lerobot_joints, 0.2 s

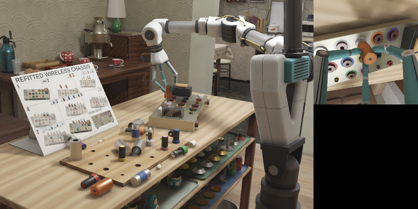R joints 113 22 -114 51 -84 98 -56, 707 -242 128, -7 -34 -94, -16 -92 35, 31, tips 0 -18 197, 22 11 199, -20 11 198. Torso joints 251. Base. Camera -420 1085 548, 64 -71 -28, -74 -67 3
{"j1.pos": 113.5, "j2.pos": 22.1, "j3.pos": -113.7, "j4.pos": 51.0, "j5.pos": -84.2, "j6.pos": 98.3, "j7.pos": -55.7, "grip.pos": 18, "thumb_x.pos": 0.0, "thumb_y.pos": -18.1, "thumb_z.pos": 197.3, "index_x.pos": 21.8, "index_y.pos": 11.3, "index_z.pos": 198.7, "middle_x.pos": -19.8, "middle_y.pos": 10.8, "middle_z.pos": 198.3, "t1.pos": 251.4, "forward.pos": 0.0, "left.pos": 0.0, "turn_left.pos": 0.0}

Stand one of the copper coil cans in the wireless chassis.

{"j1.pos": 113.3, "j2.pos": 22.0, "j3.pos": -113.9, "j4.pos": 51.0, "j5.pos": -84.3, "j6.pos": 98.3, "j7.pos": -55.5, "grip.pos": 9, "thumb_x.pos": 0.0, "thumb_y.pos": -15.7, "thumb_z.pos": 196.2, "index_x.pos": 2.7, "index_y.pos": 7.2, "index_z.pos": 192.8, "middle_x.pos": -0.9, "middle_y.pos": 6.9, "middle_z.pos": 192.4, "t1.pos": 251.4, "forward.pos": 0.0, "left.pos": 0.0, "turn_left.pos": 0.0}
